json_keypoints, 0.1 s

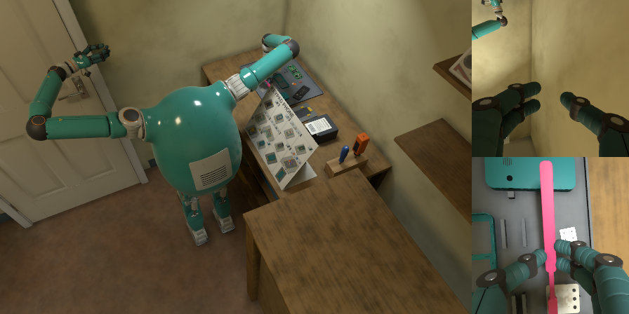R 288 -560 862, -30 17 -94, 7 98 16, 7, tips 0 -12 145, 12 12 146, -12 12 146. L 438 212 1281, 35 -94 -1, 94 35 -1, 22, tips 0 20 146, 12 -19 147, -12 -19 147. Base. Camera -1017 249 2275, 53 -24 -82, -45 -89 -3
{"right": {"points": [324.2, -581.0, 974.1, 286.7, -573.2, 859.6, 288.6, -546.9, 863.9], "thumb": [0.0, -12.1, 145.0], "index": [11.5, 11.8, 146.0], "middle": [-11.5, 11.5, 145.7]}, "left": {"points": [396.5, 324.6, 1282.8, 458.3, 219.6, 1280.9, 418.5, 204.8, 1281.5], "thumb": [0.0, 20.3, 145.8], "index": [11.5, -19.2, 147.1], "middle": [-11.5, -19.4, 146.7]}, "base": [0.0, 0.0, 0.000]}

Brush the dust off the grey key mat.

{"right": {"points": [325.1, -567.5, 975.0, 287.4, -556.6, 861.1, 288.8, -536.9, 864.3], "thumb": [0.0, 11.3, 132.8], "index": [11.5, -10.2, 134.1], "middle": [-11.5, -8.6, 136.4]}, "left": {"points": [396.9, 324.7, 1282.7, 458.6, 219.6, 1280.8, 418.8, 204.8, 1281.4], "thumb": [0.0, 20.4, 145.8], "index": [11.5, -19.3, 147.1], "middle": [-11.5, -19.3, 147.1]}}
